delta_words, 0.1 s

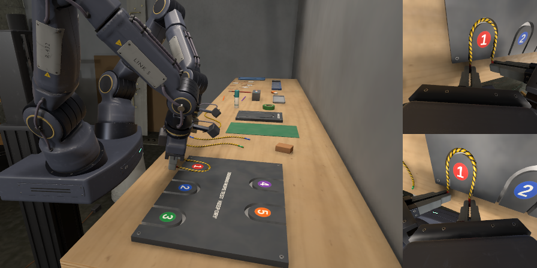R -84 324 685, -19 91 36, 0 37 -93, 4. L -70 328 755, -20 93 -32, -27 -37 -89, 4. Base. Camera 1215, 0 33 94, 100 1 0

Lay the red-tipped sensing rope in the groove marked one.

R right 1 down 3 away 1 tipleft 5 close 4 L down 5 tipaway 0 close 4 B500500500
